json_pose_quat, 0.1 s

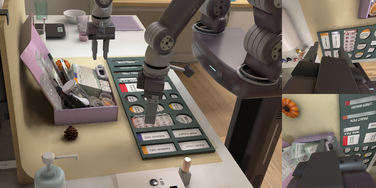R 503 -147 113, 1 0 -100, -100 -2 -1, 29. L 422 254 128, 0 0 -100, -31 -95 0, 68. Base. Camera 694 1006 674, -26 -81 -52, -96 25 9
{"right": {"position": [0.503, -0.147, 0.113], "rotation": [0.002, -0.714, 0.700, -0.005], "gripper": 0.029}, "left": {"position": [0.422, 0.254, 0.128], "rotation": [0.000, 0.987, -0.159, 0.002], "gripper": 0.068}, "base": [0.000, 0.000, 0.000]}

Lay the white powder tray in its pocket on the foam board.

{"right": {"position": [0.502, -0.146, 0.090], "rotation": [0.001, -0.714, 0.700, 0.000]}}
